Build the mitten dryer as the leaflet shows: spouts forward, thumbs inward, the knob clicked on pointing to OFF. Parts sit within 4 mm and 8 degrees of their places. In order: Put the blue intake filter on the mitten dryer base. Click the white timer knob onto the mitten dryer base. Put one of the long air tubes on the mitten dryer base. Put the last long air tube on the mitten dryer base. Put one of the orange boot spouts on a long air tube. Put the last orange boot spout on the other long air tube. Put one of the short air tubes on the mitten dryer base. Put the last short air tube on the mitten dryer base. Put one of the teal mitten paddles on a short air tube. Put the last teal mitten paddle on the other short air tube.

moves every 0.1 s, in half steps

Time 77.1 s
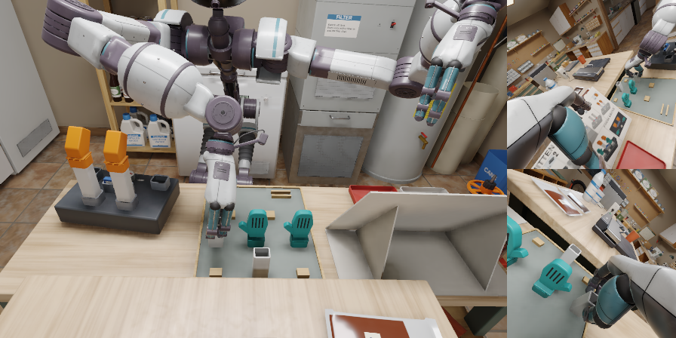C537 R486633374484599498503498400025t522535654i534580655m509581655e394545448 L602566405500600500553500585119t522514652i530370654m506370654e641585507

Rt500504498i499497499m500497499
Rt501517494i499491497m499492496
Rt503529490i498487495m499487494
Rt503530489i498486495m499487494
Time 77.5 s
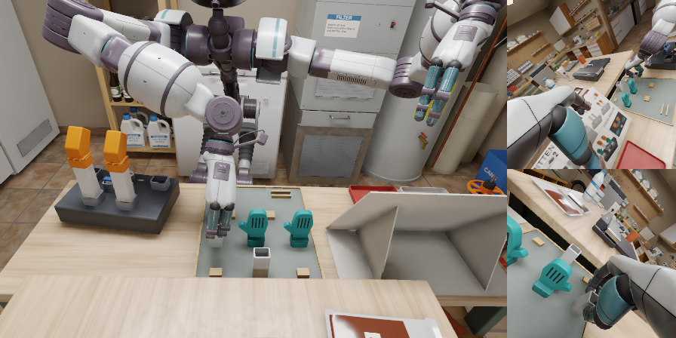C537 R486633374484599498503498400022t522536653i533579654m509579654e394544448 L602566405500600500553500585119t522514652i530370654m506370654e641585507

R500498500t503531489i498485495m499486494
R500488500
R498474502
R486450512500502500500
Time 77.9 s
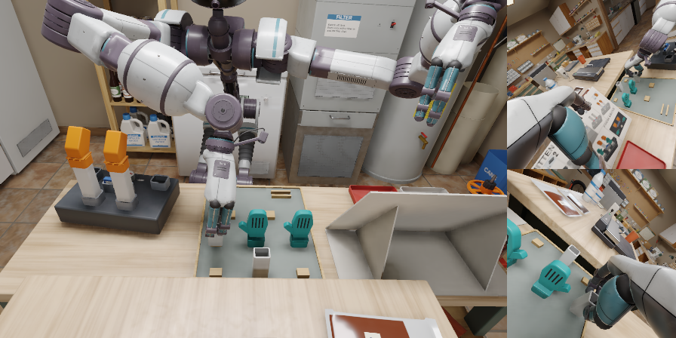C537 R486631374484599498503498400021t521537653i533579654m508579654e394543449 L602566405500600500553500585119t522514652i530370654m506370654e641585507

R470434526500504500500
R448430544500506500500t503529489i498486495
R432440560502508500500
R422450568502508500500
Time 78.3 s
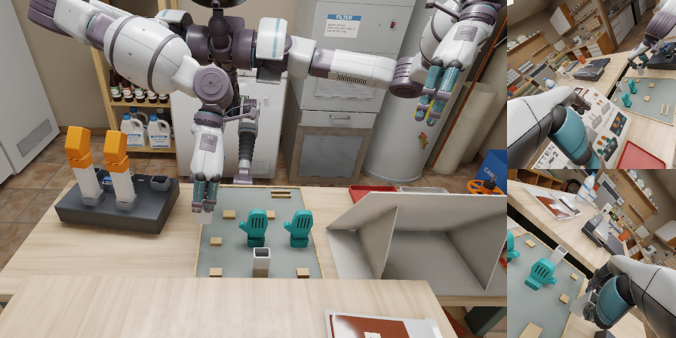C537 R477618382484599498500498400021t522537652i533579654m508579654e383535455 L602566405500600500553500585119t522514652i530370654m506370654e642585507

R420454572502510502500
R418458574502510502500e414488550
R418462574502510500500e406508550
R416472574502510500500e412514550
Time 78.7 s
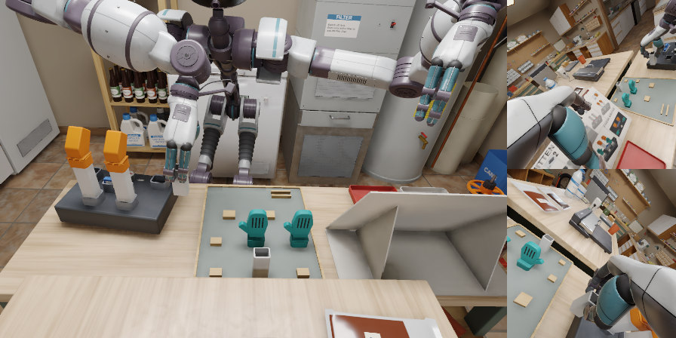C537 R460609397484599498493497400021t522537652i533579654m508579654e365532466 L602566405500600500553500585119t522514652i530370654m506370654e642584507

R418478570502508502500e414530546
R432492562502508502500e428534538
R444508548e446526532
R468520528504504502500
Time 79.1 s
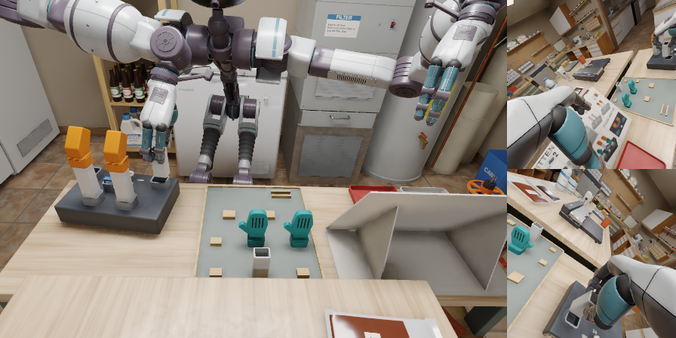C537 R446607409484599499488497401021t522537652i533579654m508579654e350537474 L602566405500600500553500585119t522514652i530370654m506370654e642584507

R486520512
R498518504
R500512500
hold
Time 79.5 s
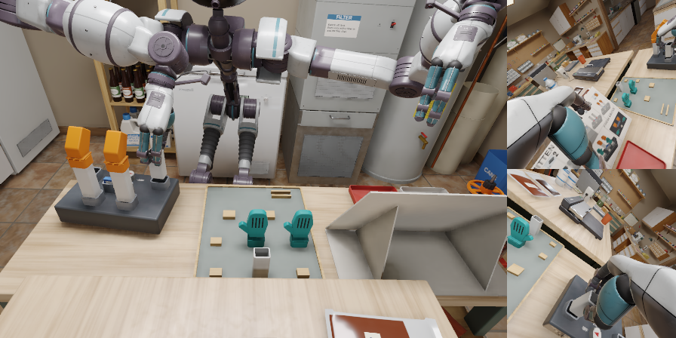C537 R444611411483599500488498401021t522537652i533579654m508579654e348539475 L602566405500600500553500585119t522514652i530370654m506370654e642584507

R500502500
hold
Rt503529490i498484495
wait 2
R500504500498500500500
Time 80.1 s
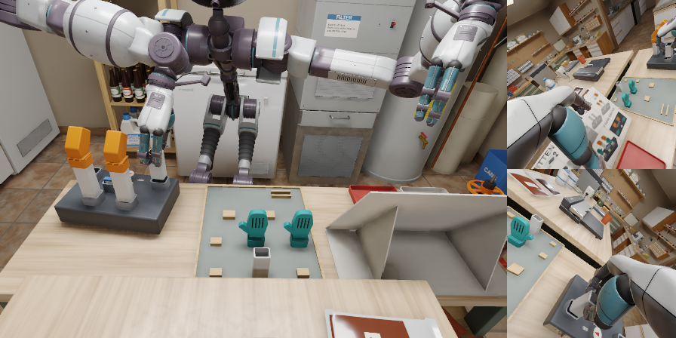C537 R444611411483599501487499401021t522537652i533579654m508579654e348539474 L602566405500600500553500585119t522514652i530370654m506370654e642584507

R502508502496498500500
R502510502
R500510500
R500512500t503528490i498485495
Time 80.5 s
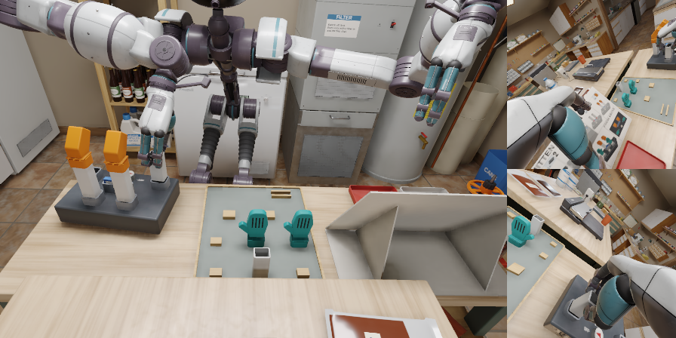C537 R444613411483599499488497401021t522537652i533579654m508579654e348540474 L602566405500600500553500585119t522514652i530370654m506370654e642584507

R500516500
R500522500
R500526500
R500526500
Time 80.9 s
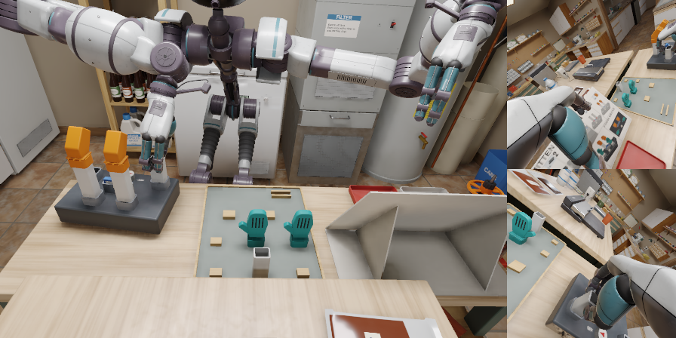C537 R444617411483599499488497401021t522537652i533579654m508579654e348542473 L602566405500600500553500585119t522514652i530370654m506370654e642584507

R500522500
R500514500
hold
hold
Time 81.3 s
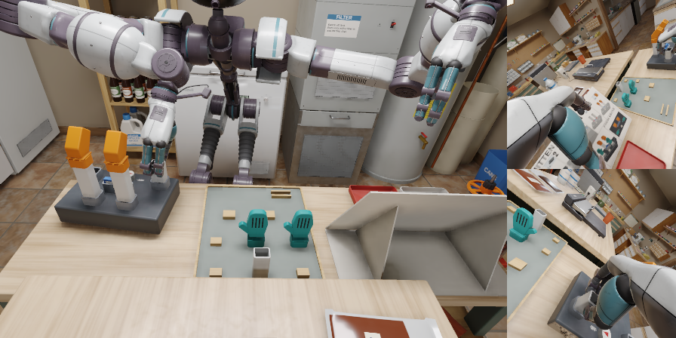C537 R444619411483599499488497401022t521537652i533579654m508579654e348544472 L602566405500600500553500585119t522514652i530370654m506370654e642584507

R500504500t501514496i499492498m500493497
R500506500t500499500i500499500m500499500
R500504500i500501500m500501500
hold
R500500500t500501500i500501500m500501500
